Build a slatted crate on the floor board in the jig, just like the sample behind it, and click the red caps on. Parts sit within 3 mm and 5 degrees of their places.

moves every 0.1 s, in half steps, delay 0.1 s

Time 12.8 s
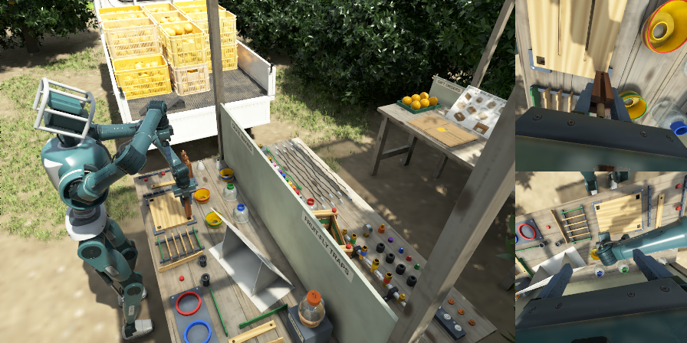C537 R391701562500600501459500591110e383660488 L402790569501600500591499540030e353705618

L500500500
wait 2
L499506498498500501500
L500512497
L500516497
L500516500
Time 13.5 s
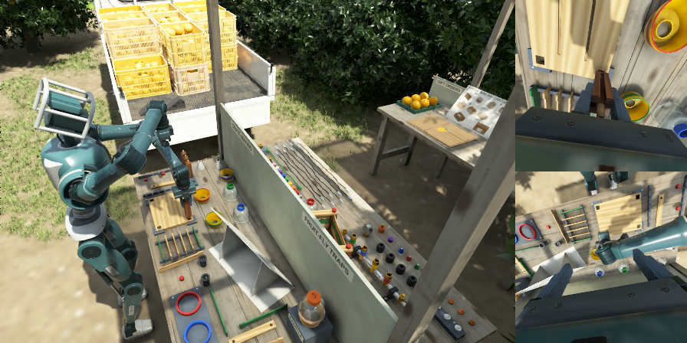C537 R391701562500600501459500591110e383660488 L402792569500600500591500540030e353706617

L498514501
L500512500
hold
L500502500
hold
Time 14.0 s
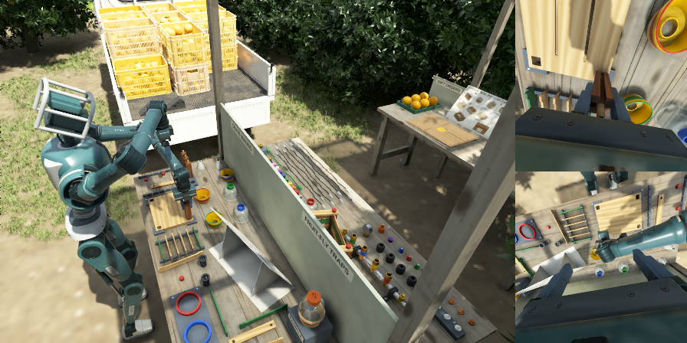C537 R391701562500600501459500591110e383660488 L402795569500600500591500540030e353708617

hold
L500506500
L500512500
L500514500
L500512500500500500510
hold
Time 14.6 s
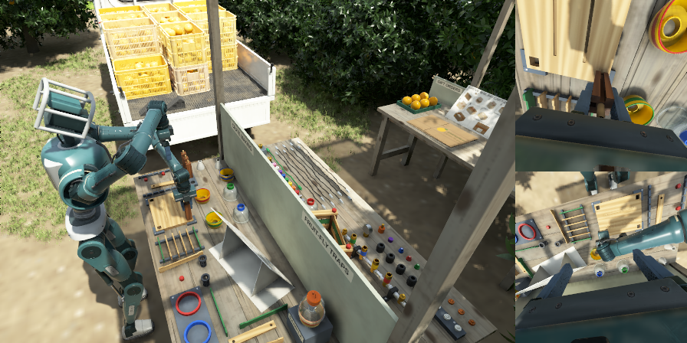C537 R391701562500600501459500591110e383660488 L401797569500600500591500540030e353710616

hold
hold
hold
hold
L500484500
L500464500
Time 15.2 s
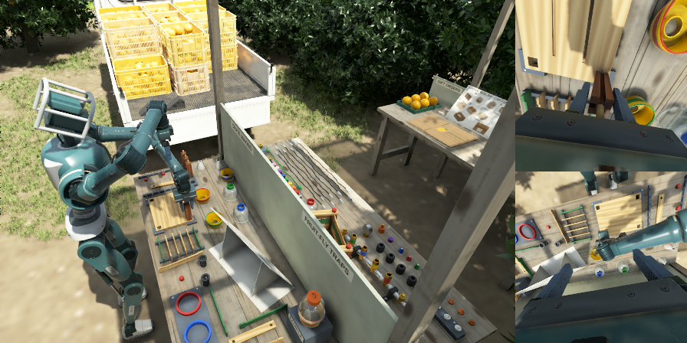C537 R391701562500600501459500591110e383660488 L401798569500600500591500540040e353710616

L501440502
L501426504501502502504
L498434523
R500502500500502500460 L492454546500500500500
R500518494500508500460 L489476579
